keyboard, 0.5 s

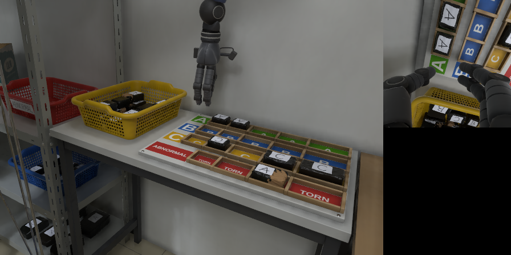R 64 291 957, 0 100 3, -29 3 -96, 48, tips 0 -36 177, 15 34 178, -15 35 178. Base. Camera 398, 2 39 92, 100 -5 0

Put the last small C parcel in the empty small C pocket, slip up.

> a81 r18 w19 i2 q20 j2
